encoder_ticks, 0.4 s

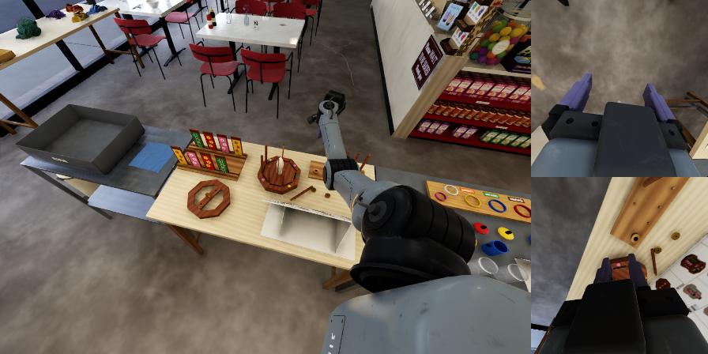R joints 17 42 59 54 29 -99 34, 229 -829 213, 0 0 -100, -77 64 0, 32. L joints -27 16 -20 135 -4 -95 29, 276 168 169, 18 0 -98, 0 -100 0, 94. Torso joints 578. Base. Head -66 55. Camera 190 -66 901, 24 -52 -82, -91 -41 0
2243,2521,2717,2661,2380,917,2430,32,1745,2225,1821,3586,2003,963,2379,94,578,0,0,2048,1299,2673

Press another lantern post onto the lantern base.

2155,2531,2857,2651,2377,944,2372,32,1745,2226,1820,3585,2003,963,2381,94,578,0,0,2048,1299,2673
